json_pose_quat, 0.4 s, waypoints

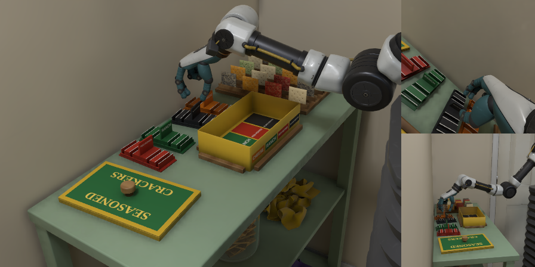R 601 -357 84, 8 0 -100, 99 -11 8, 33, tips 15 23 124, 24 71 126, 6 71 126, -10 40 66, -21 39 60. Base. Camera 186 629 589, 33 -80 -50, -93 -35 -5
{"arm": {"position": [0.601, -0.357, 0.084], "rotation": [0.028, 0.745, 0.666, 0.028], "gripper": 0.033, "thumb": [0.015, 0.023, 0.124], "index": [0.024, 0.071, 0.126], "middle": [0.006, 0.071, 0.126], "ring": [-0.010, 0.040, 0.066], "little": [-0.021, 0.039, 0.060]}, "base": [0.000, 0.000, 0.000]}

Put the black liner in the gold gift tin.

{"arm": {"position": [0.601, -0.358, 0.073], "rotation": [0.033, 0.745, 0.666, 0.029], "gripper": 0.031, "index": [0.024, 0.070, 0.125], "middle": [0.006, 0.070, 0.125], "ring": [-0.010, 0.041, 0.065]}}
